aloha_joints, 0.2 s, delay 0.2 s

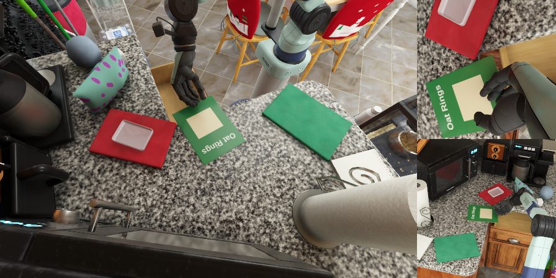R joints 94 34 17 77 27 57 46, 253 -584 993, 84 29 -46, -19 -64 -74, 26, tips 15 27 125, 21 67 126, 4 68 125, -12 68 122, -28 70 109. Camera 567 -695 1457, -36 18 -92, 39 92 3
[1.634, 0.596, 0.297, 1.347, 0.467, 0.993, 0.800, 0.27, 0.015, 0.027, 0.125, 0.021, 0.067, 0.126, 0.004, 0.068, 0.125, -0.012, 0.068, 0.122, -0.028, 0.070, 0.109]

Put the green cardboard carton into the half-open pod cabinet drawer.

[1.704, 0.657, 0.268, 1.300, 0.515, 1.149, 1.022, 0.27, 0.015, 0.026, 0.125, 0.021, 0.067, 0.126, 0.004, 0.068, 0.125, -0.013, 0.068, 0.122, -0.028, 0.070, 0.109]
